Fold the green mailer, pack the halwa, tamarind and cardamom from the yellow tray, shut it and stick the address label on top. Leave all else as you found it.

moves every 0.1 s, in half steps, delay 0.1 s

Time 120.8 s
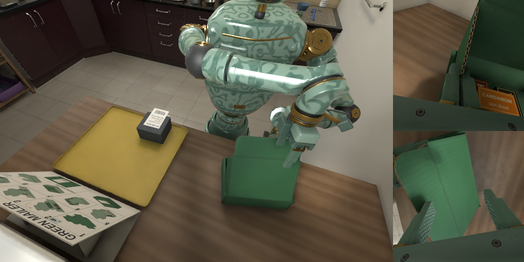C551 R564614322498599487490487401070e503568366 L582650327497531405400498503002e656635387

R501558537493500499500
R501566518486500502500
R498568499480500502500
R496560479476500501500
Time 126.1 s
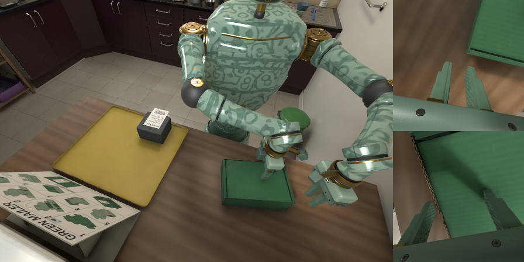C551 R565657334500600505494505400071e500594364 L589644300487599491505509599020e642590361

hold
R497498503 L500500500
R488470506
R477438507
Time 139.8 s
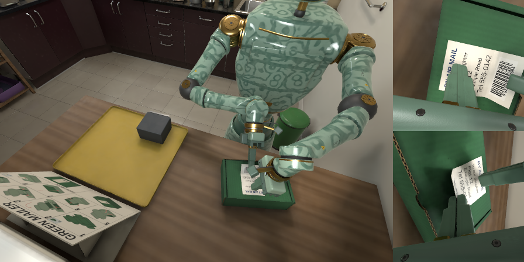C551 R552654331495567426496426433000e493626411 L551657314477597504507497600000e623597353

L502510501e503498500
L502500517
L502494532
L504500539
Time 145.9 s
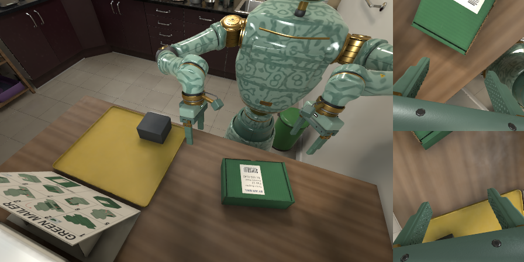C551 R501627346507596474459479411080e470599424 L588626340486598485480512597080e668569351

done
